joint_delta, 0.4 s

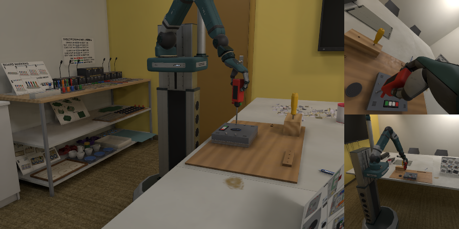R joints -63 33 117 -6 -3, 290 479 231, 1 -4 -100, 42 91 -3, 36, tips 16 21 124, 24 71 125, 7 72 126. Torso joints 737. Base. Camera 1638 762 416, -88 -41 -22, -42 91 -1

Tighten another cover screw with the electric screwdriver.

R489497500504460485t507533489i498484496m499485495 B500500500
